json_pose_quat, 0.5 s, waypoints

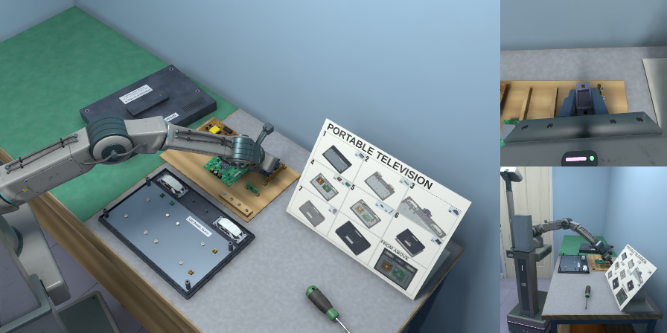R -35 -801 34, 22 -60 -77, -94 -34 0, 29. Base. Camera -960 -157 1286, 56 -35 -75, -53 -85 -1
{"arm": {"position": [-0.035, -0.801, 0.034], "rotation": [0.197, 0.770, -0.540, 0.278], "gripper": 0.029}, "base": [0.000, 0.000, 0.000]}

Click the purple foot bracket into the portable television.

{"arm": {"position": [-0.035, -0.801, 0.043], "gripper": 0.000}}
